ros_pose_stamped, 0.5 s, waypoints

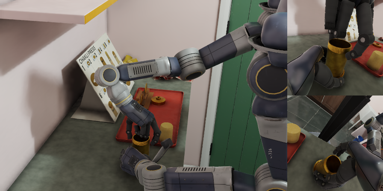R 431 55 909, 0 0 -100, -100 -5 0, 64, tips 15 7 125, 24 87 126, 6 87 126, -10 40 66, -22 39 59. L 429 51 826, 1 -79 -61, -96 16 -23, 58, tips 15 -11 124, 21 -83 126, 4 -84 125, -12 -83 121, -28 -80 109. Base. Camera 121 926 1511, 30 -85 -44, -94 -35 3
right_pose: {position: {x: 0.4313, y: 0.0546, z: 0.9094}, orientation: {x: -0.723, y: 0.690, z: -0.002, w: 0.001}}
right_gripper: {position: 0.0643}
right_thumb: {thumb_x: 0.0147, thumb_y: 0.0073, thumb_z: 0.1245}
right_index: {index_x: 0.0235, index_y: 0.0865, index_z: 0.1255}
right_middle: {middle_x: 0.0065, middle_y: 0.0867, middle_z: 0.1256}
right_ring: {ring_x: -0.0098, ring_y: 0.0403, ring_z: 0.0659}
right_little: {little_x: -0.0216, little_y: 0.0393, little_z: 0.0591}
left_pose: {position: {x: 0.4295, y: 0.0511, z: 0.8261}, orientation: {x: 0.539, y: -0.718, z: 0.357, w: 0.258}}
left_gripper: {position: 0.0575}
left_thumb: {thumb_x: 0.0154, thumb_y: -0.0107, thumb_z: 0.1244}
left_index: {index_x: 0.0213, index_y: -0.0828, index_z: 0.1256}
left_middle: {middle_x: 0.0040, middle_y: -0.0837, middle_z: 0.1251}
left_ring: {ring_x: -0.0124, ring_y: -0.0829, ring_z: 0.1213}
left_little: {little_x: -0.0277, little_y: -0.0805, little_z: 0.1088}
base: {forward: 0.0000, left: 0.0000, turn_left: 0.000}

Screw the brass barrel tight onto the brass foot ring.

right_pose: {position: {x: 0.4303, y: 0.0544, z: 0.9081}, orientation: {x: -0.737, y: 0.676, z: 0.001, w: 0.000}}
right_gripper: {position: 0.0547}
right_thumb: {thumb_x: 0.0147, thumb_y: 0.0105, thumb_z: 0.1245}
right_index: {index_x: 0.0235, index_y: 0.0835, index_z: 0.1256}
right_middle: {middle_x: 0.0065, middle_y: 0.0833, middle_z: 0.1256}
right_ring: {ring_x: -0.0099, ring_y: 0.0404, ring_z: 0.0658}
right_little: {little_x: -0.0214, little_y: 0.0393, little_z: 0.0591}
left_pose: {position: {x: 0.4289, y: 0.0509, z: 0.8249}, orientation: {x: 0.539, y: -0.718, z: 0.356, w: 0.259}}
left_gripper: {position: 0.0427}
left_thumb: {thumb_x: 0.0128, thumb_y: -0.0226, thumb_z: 0.1231}
left_index: {index_x: 0.0213, index_y: -0.0768, index_z: 0.1246}
left_middle: {middle_x: 0.0040, middle_y: -0.0812, middle_z: 0.1253}
left_ring: {ring_x: -0.0124, ring_y: -0.0809, ring_z: 0.1223}
left_little: {little_x: -0.0276, little_y: -0.0803, little_z: 0.1089}
